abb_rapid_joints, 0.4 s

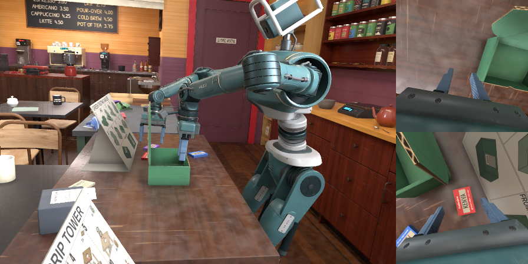R joints 81 46 -102 80 105 -55 -52, 537 -215 81, 9 38 -92, 98 -21 1, 86. L joints 99 48 -112 114 84 -71 67, 428 193 148, 9 0 -100, 0 -100 0, 40. Torso joints 437. Base. Camera 513 1148 462, -14 -96 -24, -99 13 6
T_ROB_R: MoveAbsJ [81.1,46.1,-101.9,79.9,105.3,-55.2,-51.8], vmax, fine, tool0;
T_ROB_R: g_MoveTo 86.5;
T_ROB_L: MoveAbsJ [98.9,47.9,-111.9,114.2,84.1,-71.4,67.1], vmax, fine, tool0;
T_ROB_L: g_MoveTo 40.4;
Set_torso [437.4];
Set_base [0.0,0.0,0.0];

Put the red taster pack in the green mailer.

T_ROB_R: MoveAbsJ [77.8,43.2,-103.2,75.4,106.4,-51.8,-55.3], vmax, fine, tool0;
T_ROB_L: MoveAbsJ [98.9,47.9,-111.9,114.3,84.0,-71.3,67.2], vmax, fine, tool0;
Set_base [-0.1,0.2,0.0];
